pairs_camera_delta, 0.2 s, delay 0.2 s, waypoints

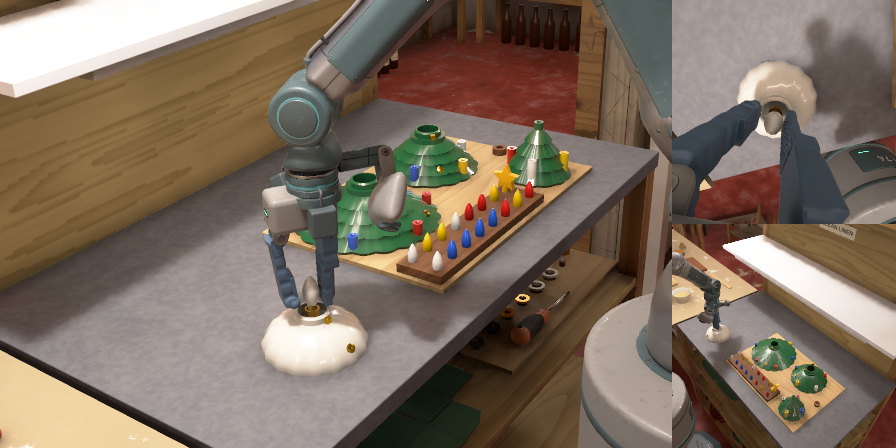R -19 87 1199, 6 89 45, 95 -18 24, 30. Camera 690, -6 -89 -45

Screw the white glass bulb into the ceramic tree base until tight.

position x=-7 y=-1 z=+5 rotation rx=-2.1 ry=-36.7 rz=-18.6 grip=-21
